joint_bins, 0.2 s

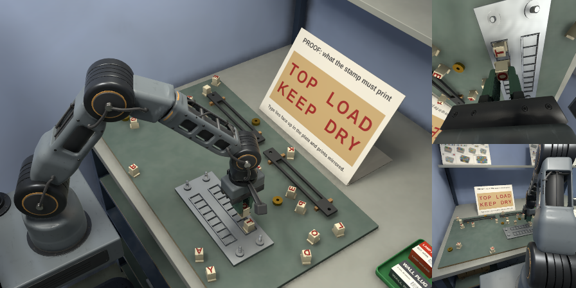R joints 25 30 102 1 48 64, 478 -197 93, 1 1 -100, -100 0 -1, 19. Torso joints 504. Base. Camera -12 -851 1070, 39 62 -69, 84 -54 0

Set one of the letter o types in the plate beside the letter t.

127 132 129 127 124 130 0 128 128 128 128
